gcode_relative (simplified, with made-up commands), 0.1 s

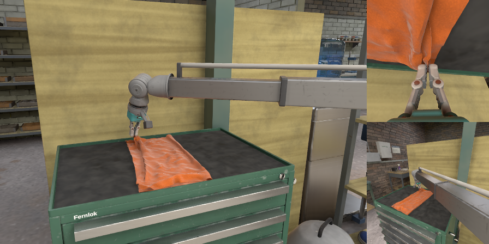R 957 719 1015, 38 1 -92, -3 100 0, 2. Camera 56 1113 1306, 80 -55 -25, -56 -83 0

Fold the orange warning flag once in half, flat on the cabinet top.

G91 G1 X0.4 Y0.4 Z-1.7 A0.0 B0.0 C0.0 S6.3
